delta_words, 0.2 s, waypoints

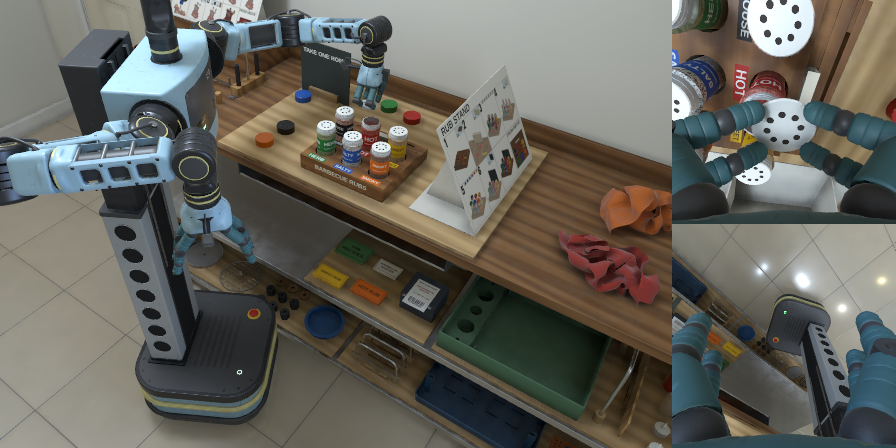R -207 713 694, 0 100 0, -97 0 -23, 112, tips 19 -66 131, 19 66 131, -19 66 131, -19 -66 131. L 110 793 1369, -1 100 1, 38 -1 93, 25, tips 19 21 109, 19 -21 109, -19 -20 109, -19 20 109. Base. Camera 966, 1 67 74, 100 -2 0

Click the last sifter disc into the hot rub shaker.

R right 0 tipaway 0t500500500i500500500m500500500r500500500 L right 8 down 22 near 29 cw 3 close 15t500495498i500508496m500507496r500493496 B500500500
